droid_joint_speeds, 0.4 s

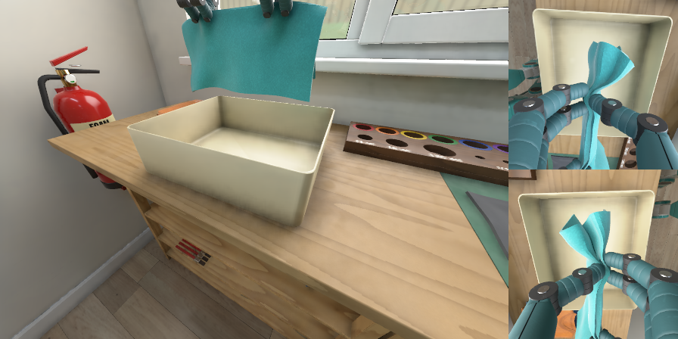R joints 116 8 -66 46 96 -101 -117, 479 133 262, 1 0 -100, -100 -1 -1, 0, tips 0 4 141, 12 19 145, -12 21 146. L joints 114 72 -89 93 -68 91 43, 480 256 263, 0 0 -100, 100 -2 0, 0, tips 0 4 141, 12 -13 145, -12 -12 145. Torso joints 480. Base. Head 25 35. Camera 188 37 211, 74 35 -57, 42 -91 0

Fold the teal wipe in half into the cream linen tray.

[0.00, 0.00, -0.01, 0.02, -0.03, 0.03, 0.01, 1.00, 0.000, 0.000, 0.000, 0.000, 0.000, 0.000, 0.000, 0.000, 0.000, -0.01, 0.01, 0.00, 0.01, -0.04, -0.05, 0.00, 1.00, 0.000, 0.000, 0.000, 0.000, 0.000, 0.000, 0.000, 0.000, 0.000, 0.000, 0.000, 0.000, 0.000, 0.00, 0.00]
